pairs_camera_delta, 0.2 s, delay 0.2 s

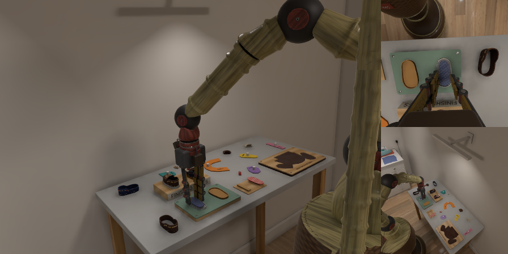R 10 234 1003, 7 95 29, -81 23 -54, 32. Base. Camera 559, -7 -95 -29

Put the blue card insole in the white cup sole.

position x=+0 y=+0 z=-1 grip=+15 | base forward=+0 left=+0 turn_left=+0.0
